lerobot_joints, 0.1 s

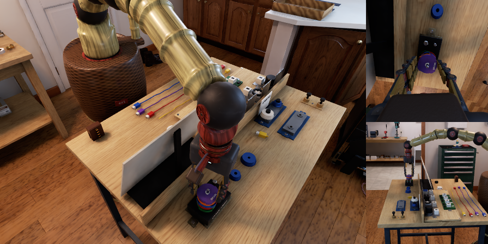R joints -3 59 11 40 0 70 -117, 851 45 95, -1 -1 -100, 86 50 -2, 52. Torso joints 263. Base. Camera 1081 -153 612, -64 35 -68, 49 87 -1
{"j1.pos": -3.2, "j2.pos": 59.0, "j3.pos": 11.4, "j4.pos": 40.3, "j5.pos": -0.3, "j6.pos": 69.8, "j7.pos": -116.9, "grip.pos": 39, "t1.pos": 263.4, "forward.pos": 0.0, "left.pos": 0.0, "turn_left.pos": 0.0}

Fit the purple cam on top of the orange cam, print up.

{"j1.pos": -3.2, "j2.pos": 59.0, "j3.pos": 11.4, "j4.pos": 40.3, "j5.pos": -0.3, "j6.pos": 69.8, "j7.pos": -116.9, "grip.pos": 50, "t1.pos": 263.4, "forward.pos": 0.0, "left.pos": -0.1, "turn_left.pos": 0.0}
